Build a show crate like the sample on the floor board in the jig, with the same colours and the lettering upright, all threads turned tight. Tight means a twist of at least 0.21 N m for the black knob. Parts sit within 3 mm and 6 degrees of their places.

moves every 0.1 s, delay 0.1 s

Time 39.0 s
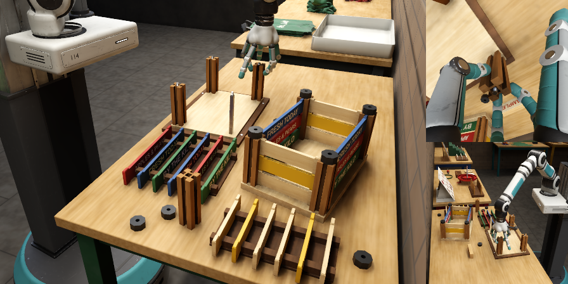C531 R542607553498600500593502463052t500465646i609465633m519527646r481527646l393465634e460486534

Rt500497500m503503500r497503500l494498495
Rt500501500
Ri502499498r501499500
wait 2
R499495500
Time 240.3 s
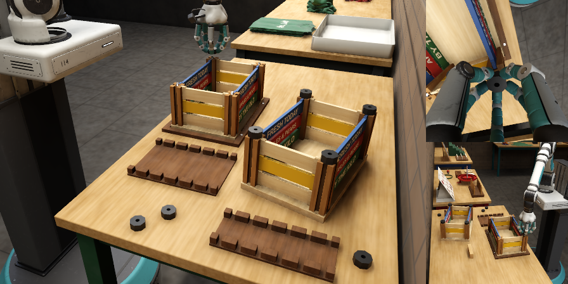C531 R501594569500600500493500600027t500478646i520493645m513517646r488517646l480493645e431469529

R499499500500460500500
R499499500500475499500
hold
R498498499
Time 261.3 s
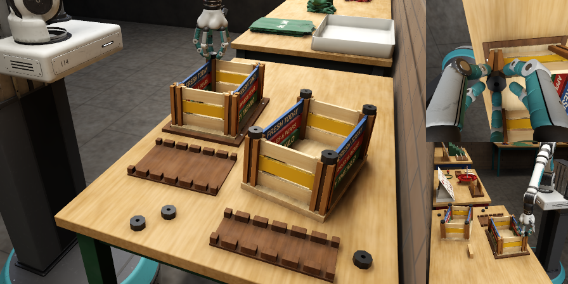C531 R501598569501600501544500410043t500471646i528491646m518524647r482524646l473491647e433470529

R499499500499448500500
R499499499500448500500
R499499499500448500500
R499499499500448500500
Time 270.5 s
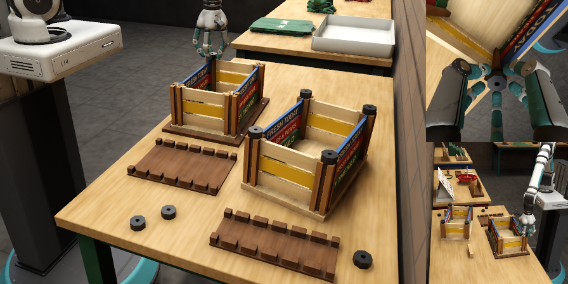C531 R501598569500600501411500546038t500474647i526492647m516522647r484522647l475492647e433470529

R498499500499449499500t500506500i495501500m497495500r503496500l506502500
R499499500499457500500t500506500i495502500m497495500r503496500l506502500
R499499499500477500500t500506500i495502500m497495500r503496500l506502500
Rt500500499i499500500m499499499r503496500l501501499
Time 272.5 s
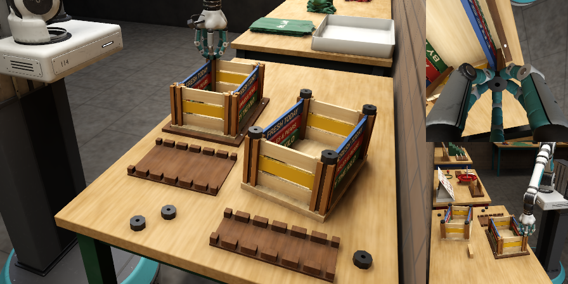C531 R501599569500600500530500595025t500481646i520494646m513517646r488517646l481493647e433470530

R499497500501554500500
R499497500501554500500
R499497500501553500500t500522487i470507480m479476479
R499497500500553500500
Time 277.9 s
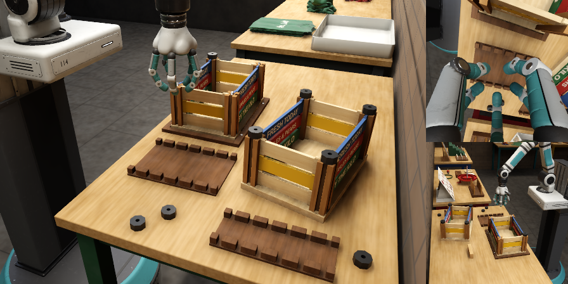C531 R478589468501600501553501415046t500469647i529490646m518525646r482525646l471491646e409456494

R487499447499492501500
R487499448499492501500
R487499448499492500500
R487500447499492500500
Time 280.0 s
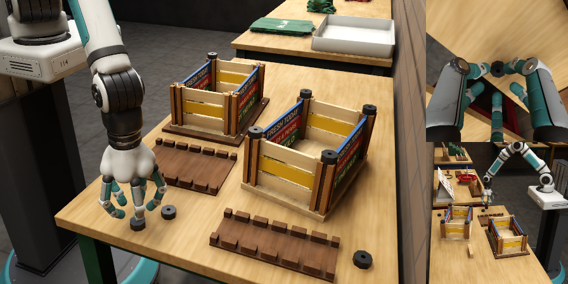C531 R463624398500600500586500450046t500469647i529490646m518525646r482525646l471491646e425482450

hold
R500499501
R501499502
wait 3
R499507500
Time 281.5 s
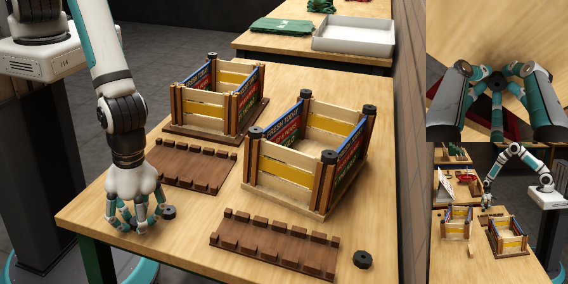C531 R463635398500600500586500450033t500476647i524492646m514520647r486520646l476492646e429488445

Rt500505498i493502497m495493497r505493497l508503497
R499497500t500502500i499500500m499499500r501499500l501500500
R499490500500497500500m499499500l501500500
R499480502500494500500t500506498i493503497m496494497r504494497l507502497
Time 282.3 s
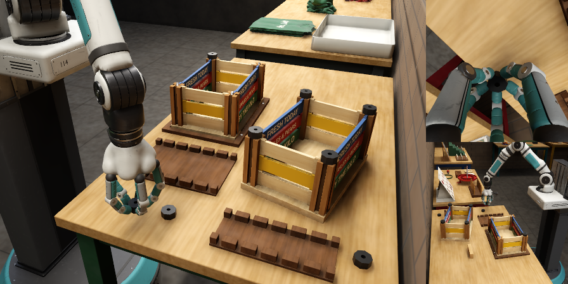C531 R463618401500600500594499466026t500479646i521493646m513517646r487517646l480494646e423476455

R503456528500483500500i492503496m494493496
R504461535501483501500m495493496r506493496
R505469542501484501500
R506477547500484500500
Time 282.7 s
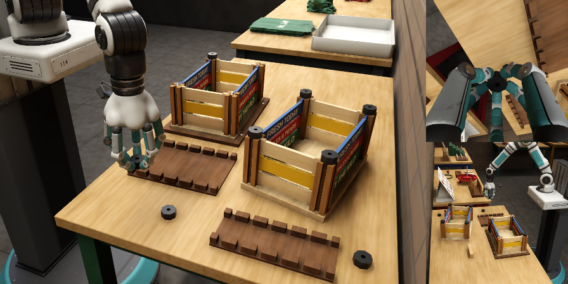C531 R465600414500600500600500491026t500479646i521493646m512517646r487517646l480494646e416464470

R506485550500483500500
R506491551501483500500
R506497552501483500500
R506499553501483500500
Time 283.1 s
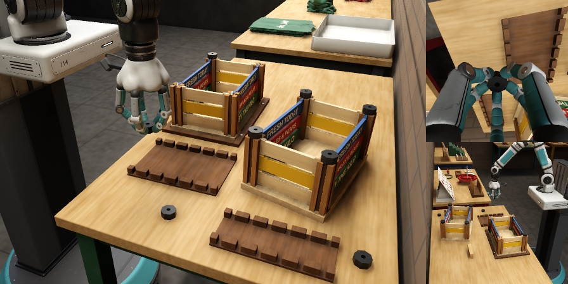C531 R468594436500600499599500517026t500479646i521493646m513517646r487517646l480494646e412459483

R506499553501483500500
R506499552501484500500
R506500552501484500500
R506500552501483500500
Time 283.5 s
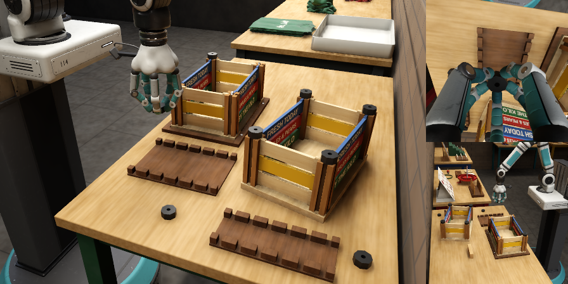C531 R470594459499600499591501541026t500479646i521493646m513517646r487517646l480494646e409456492

R506499552501483499500
R506499552501483499500
R506499552501483500500
R506500551501484500500
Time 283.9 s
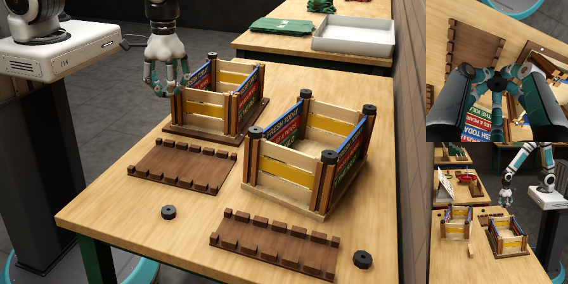C531 R473594482500600499577501564026t500479646i521493646m513517646r487517646l480494646e407455499

R506500549501485500500
R506499545501486500500
R504499533501490500500
R503499520501491500500
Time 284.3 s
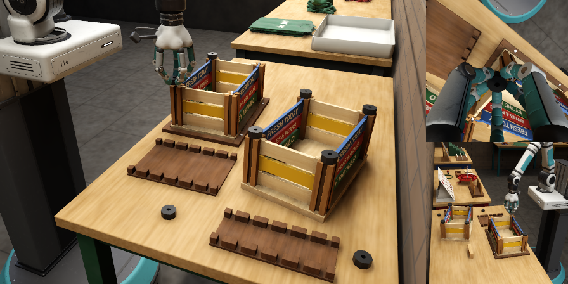C531 R476594503499600499561501579026t500479646i521493646m513517646r487517646l480494646e408455503

R502499509501481500500i492504496l507501497
R500500502501468499500
R499500499501462499500
R499499499501464500500
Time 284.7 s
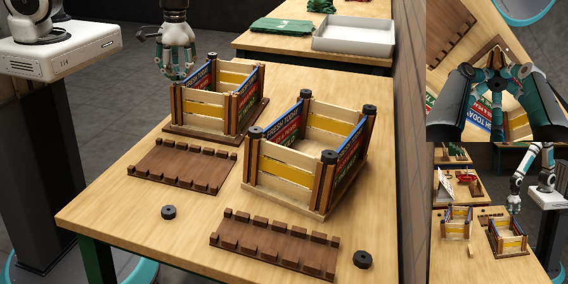C531 R476594507500600500530500595027t500479646i521493646m513517646r487517646l480493646e409455504

R499499499500477500500
hold
R499499500
hold
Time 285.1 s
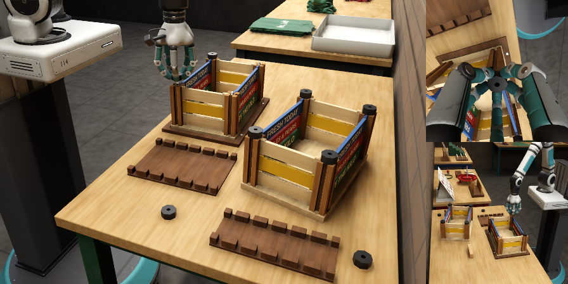C531 R476594507500600500502500600027t500479646i521493646m512517646r487517646l480493646e409455504

Rr507494496
hold
R499499498
hold
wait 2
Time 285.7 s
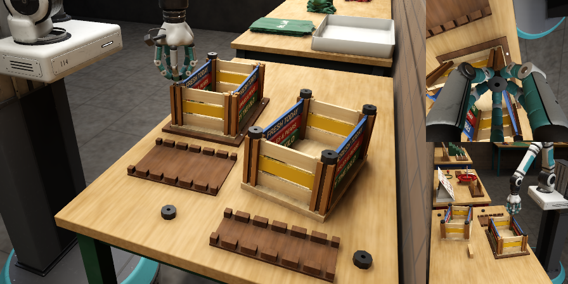C531 R476594507500600500503500600027t500479646i521493646m513517646r487518646l480493646e409455504

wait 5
R498503499
R498507499
R499507499
R499505499
R499503499
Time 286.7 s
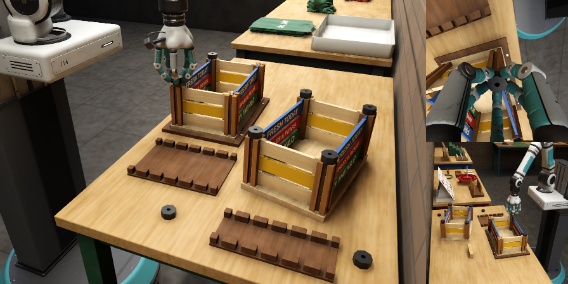C531 R476597507500600500503500600027t500479646i521493646m513517646r487518646l480493646e411456504

R499503499
hold
hold
R498501499500521500500m494492496r507493495
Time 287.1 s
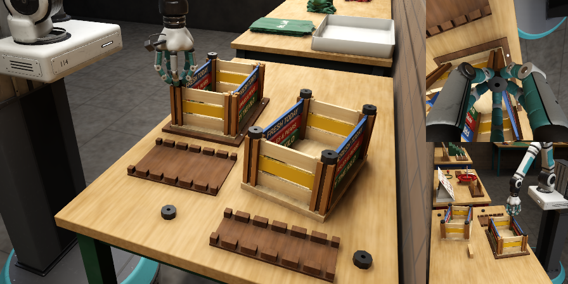C531 R476598507500600500503500600027t500479646i521493646m513517646r487518646l480494646e412456504

R498501499500542500500
R498501499500550500500
R498501500500552500500
R498501500500552500500
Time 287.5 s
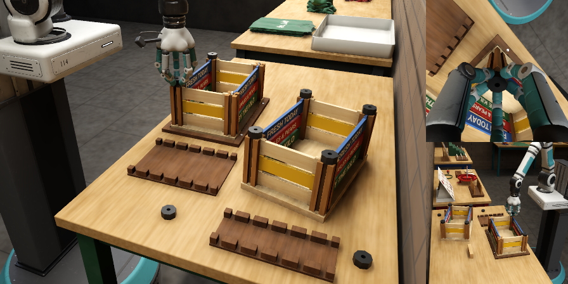C531 R476598507500600500573500569026t500479646i521493646m513517646r488518646l480494646e412456504

R498501499500551500500i491505495m493493495r507492495l508501496
R498501499500551500500
R499501500500552500500
R499501500500552500500
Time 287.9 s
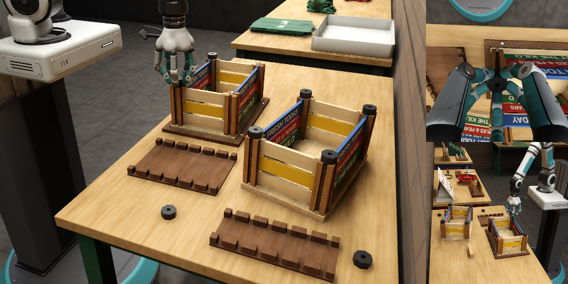C531 R476598507500600500600500508026t500479646i521493645m512517646r487518646l480494645e412456504

R499501499500551500500t500507496m493492495l509501496
R499501499500551500500t500508496i490505495m493491495r508491494
R499501499500552500500
R499501499500552500500t500509496i489505494m492490494r509490494l511502495
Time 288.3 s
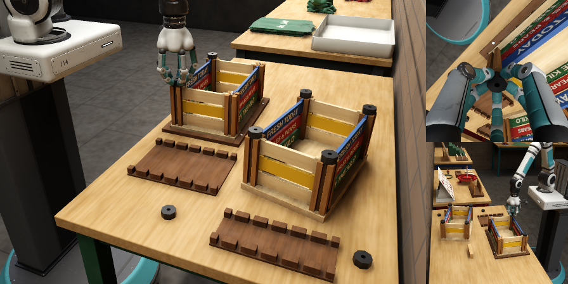C531 R476598507500600499577500437026t500479646i521493645m512517646r487518646l480494645e412456504

R499501499500551500500
R499501499500551500500
R499501499500551500500
R499501499500552500500
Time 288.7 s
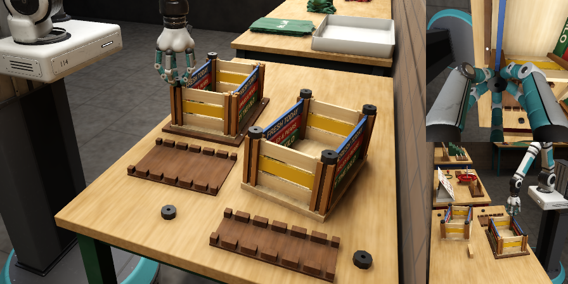C531 R476598507499600500512500401026t500479646i521493645m512517646r487517646l480494645e412456504

R499501499500553499500
R499501499499554499500
R499501499500554500500
R499501499500554500500
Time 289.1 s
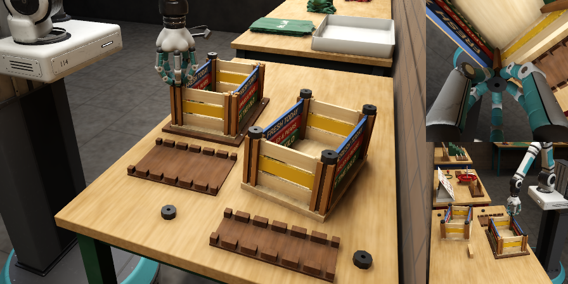C531 R476598507500600500438500422026t500479646i521493645m512517646r487517646l480494645e412456504

R499501499500554500500
R499501499500547500500t500508496i490505495r509491494l510502496
R499501499500527500500
R499501499500509500500
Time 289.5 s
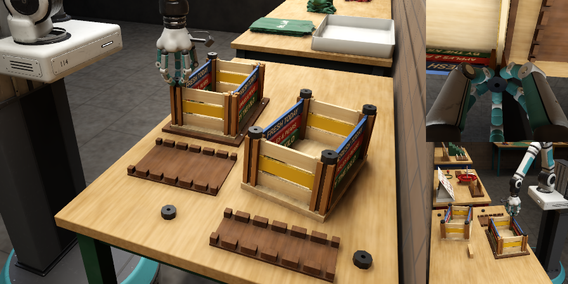C531 R476598507500600500404500474026t500479646i521493645m512517646r487518646l480494646e412456504

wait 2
Rt500505497i493504497m495494496r506494496l507501497
Rt500501499i498501499m499499499r501499499l502500499
Rt500499500i501500500m500501500r500501500l499500500
hold
Rt500499500i501500500m500501500r500501500l499500500
Rt500499500i501500500m501501500r500501500l499499500
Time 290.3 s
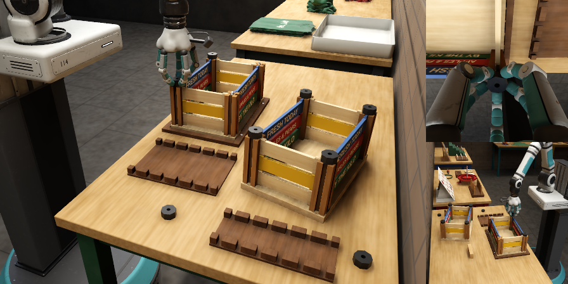C531 R476598507500600500403500475030t500478646i522492646m513519646r486519646l478494646e412456504

Rt500496500i504499500m503503500r498503500l497498500
Rt500494500i505498500m503504500r497505500l494497500
Rr497504500l495498500
Ri503499501m502503501l497499501
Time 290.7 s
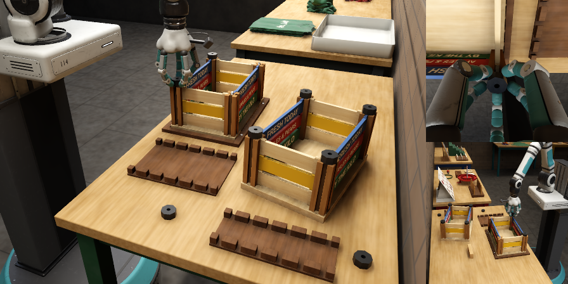C531 R476599507500600500403499475039t500472646i526491646m516522646r484523646l474491646e413456504

R499499500500494500500i501500501
R499499500500474500500
R499499499500456500500
R499499499500450500500t500500501
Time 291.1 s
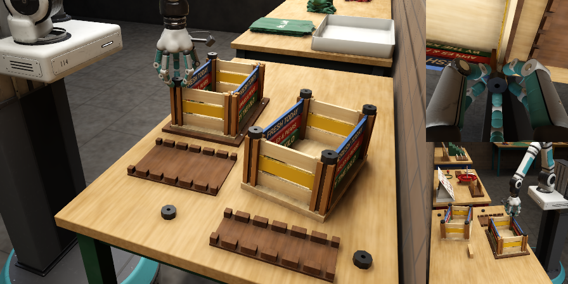C531 R476598507499600500418499442042t500471646i528491647m517523647r483524646l473491647e413456504

R498499499500449500500
R498499499500448500500
R499499499501448500500
R499499500501448500500
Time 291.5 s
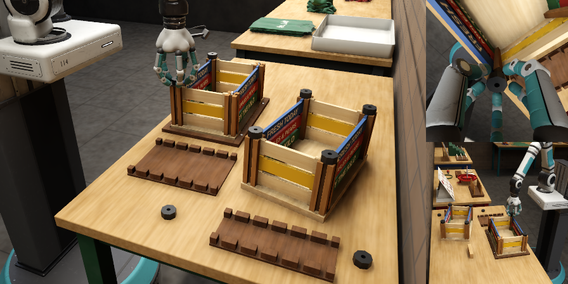C531 R476598507500600500483500402042t500471647i527491647m517523647r483524646l473491647e412456504

R499499500500449500500
R499499499500449500500
R499499499500448500500
R499499499500448500500
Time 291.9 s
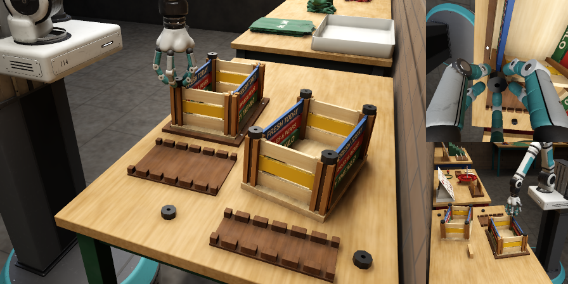C531 R476598507500600500557500418042t500471647i527491647m517523647r483524646l473491647e412456504

R499499500500448501500
R499499499500449501500
R499500499500449500500
R499499499501448500500
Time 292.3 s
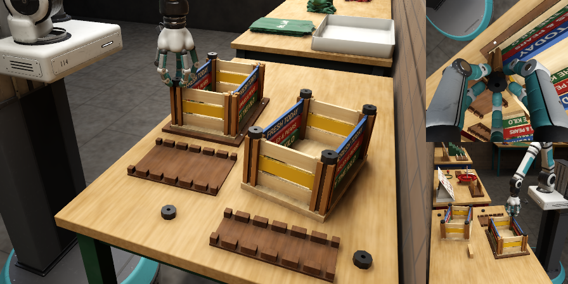C531 R476598507500600499600500492042t500471647i527491647m517523647r483524646l473491647e412456504

R499499500500448500500
R499499500500449500500
R499499500500449500500
R499499499500448500500
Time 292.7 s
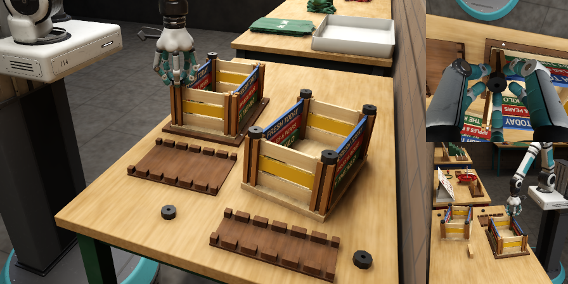C531 R476598507500600500583500556042t500471647i527491647m517523647r483524646l473491647e412456504

R499499499500448501500
R499499499500448501500
R499499499500448500500
R499499499501449500500
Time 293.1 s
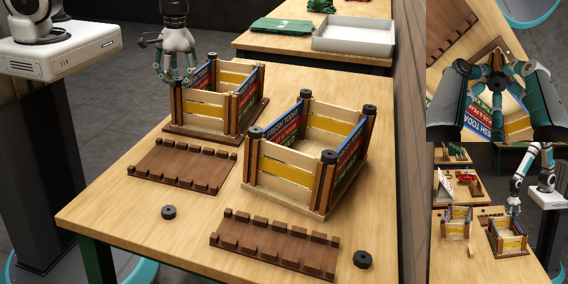C531 R476598507499600499518501598042t500471647i527491647m517523647r483524646l473491647e412456504

R499499500501449500500
R499500500500448500500
R498499499500448500500t500503500i498501500m499498500r501499501l503501500
R498499499500449500500t500506500i495502500m497496500r502497501l505502500
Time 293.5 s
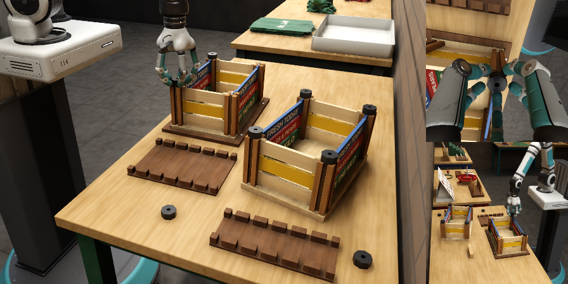C531 R476598507499600500444500583041t500472647i527491647m517523647r483524646l473491647e412456504

R499499499500449500500l505502500
R499499500500448500500t500506500i495502500m497496500r503495500l505502500
R499499500501454500500t500506500i495502500m497496500r503495500l505502500
R499499499501474500500t500501500i495501500m497496500r503495500l505502500
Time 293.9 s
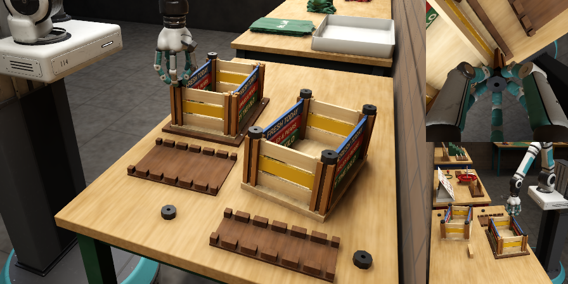C531 R476598507500600500402500518030t500478648i521493647m513519647r486519647l479493647e412456504

Rt500501499i495501500m500499500r504495500l501500500
Rt500506497i497501498m498496498r503496498l505501498
Rt500516493i485505491m491486491r510487491l517506490
R499500500500507500500t500524488i474508483m484477483r516478482l528510482
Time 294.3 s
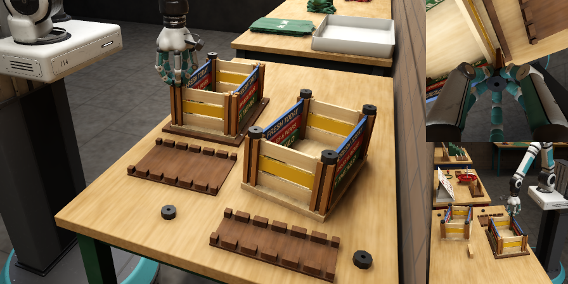C531 R476598507500600500401500516028t500478647i520494647m512518647r487518647l480493647e412456504

R499500500500526500500t500527484i469510478m481473478r519473477l532511477
R498499499499543500500
R498499499499551500500l530509478
R498499500500552500500t500525485i471510479r516472478l531508478
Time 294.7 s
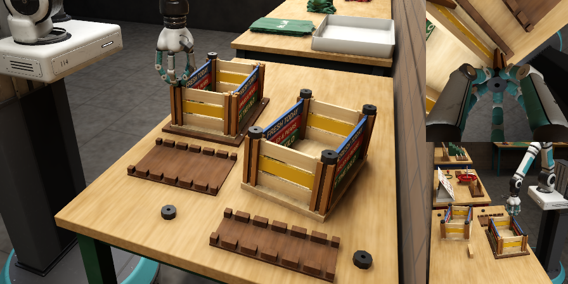C531 R476598507499600499424500565025t500480647i519493646m512517646r489518647l481495646e412456504

R498499500500552499500i471511479
R498499500500552499500
R498499500500551500500
R499499499500551500500
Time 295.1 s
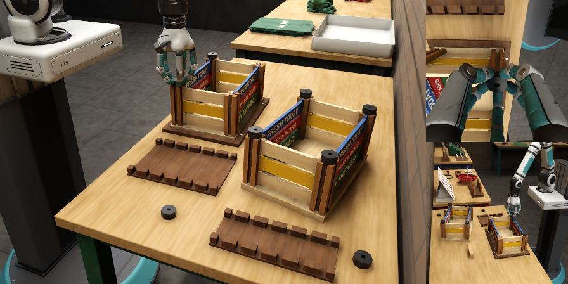C531 R476598507500600499502501600025t500479647i519494646m512517646r489518646l481494646e412456504

R499499500500552500500
R499499500500552500500
R499499499500552500500
R499499499500552499500
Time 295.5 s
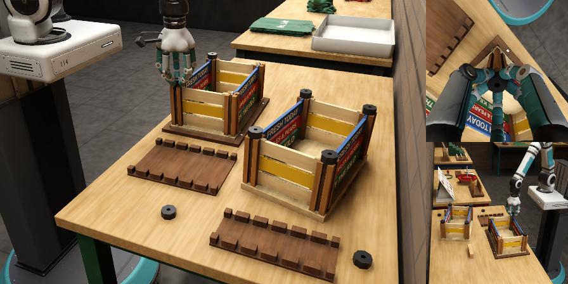C531 R476598507499600499565501576025t500479647i519494646m512517646r489518646l481494646e412456504

R499499499500552499500
R499499499500552500500i471511479m482474479r515472478
R499499499500552500500
R499499499500552500500
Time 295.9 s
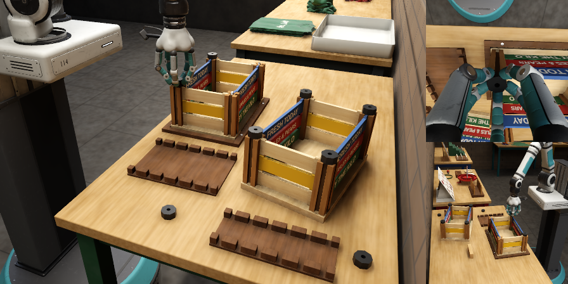C531 R476598507499600500600501508025t500479647i519494646m512517646r489517646l481494646e412456504

R499499499500552499500
R499499499500552499500
R499499499500551500500
R499499499500551500500
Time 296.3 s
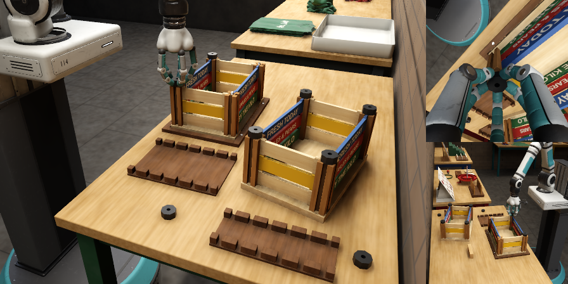C531 R476598507500600500576500435025t500479647i519494646m512517646r489517646l481494646e412456504

R499499499499552500500
R499499499499552500500
R499499499500552499500
R498499499500552499500m483473479r514471478
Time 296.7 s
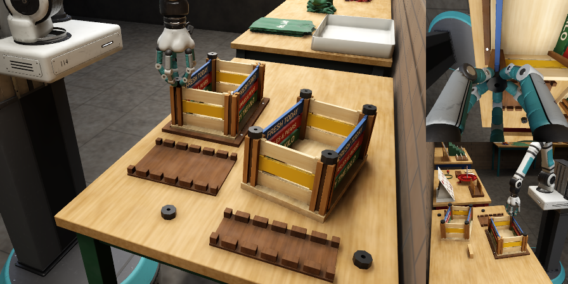C531 R476598507500600500508500400025t500479647i519494646m512517646r488517646l481494646e412456504

R498499499500552500500
R499499499499552500500
R498499499499551500500
R498499499500551500500t500517491i480508488m489481488r511480488l521507488
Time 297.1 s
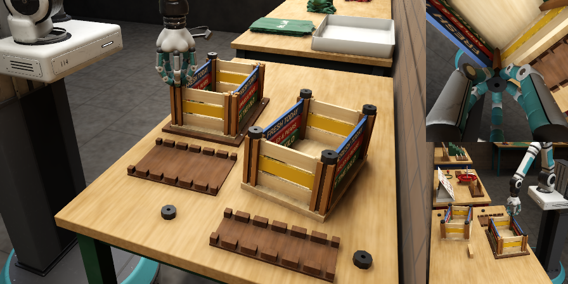C531 R476598507500600499435500424025t500479647i519494646m512517646r488517646l481493646e412456504

R498499499500552500500t500504498i495502498m497495498r503495498l505502498
R498499499500546500500t500499500i501500500m500501500r500501500l499500500
R498499499500526500500
Rt500500499m500501499r499500499l500500499
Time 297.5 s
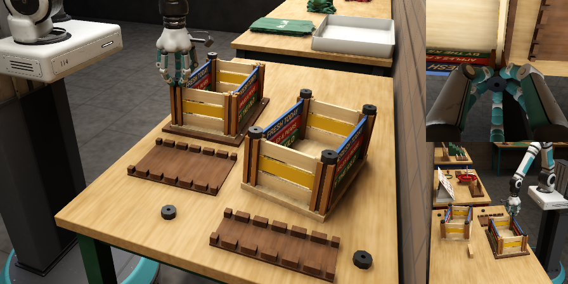C531 R476598507500600500403500475029t500477648i521493647m513519647r487519647l479493647e412456504

Rt500500499i500500499m500501499r499500499l500500499
Rt500497499i503500499m502503499r498502499l498499499
Rt500493499i508498499m505506500r495506499l494498499
Rt500493499i508498500m504505501r496505500l493498500
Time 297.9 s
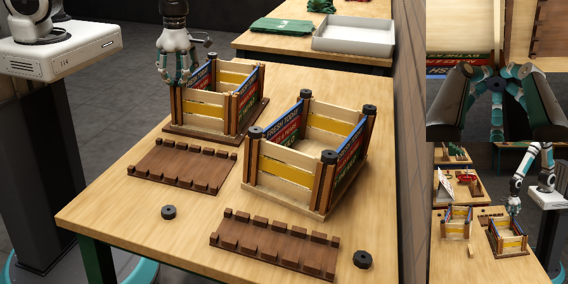C531 R476598507500600500403500476035t500474647i523493646m514521646r486520646l477492646e412456504

R499499500500492500500t500496500i505498501m503503501r497503501l495499501
R500499500500472500500t500499500
R500499499500455500500t500501500
R499499499500449500500i499500500
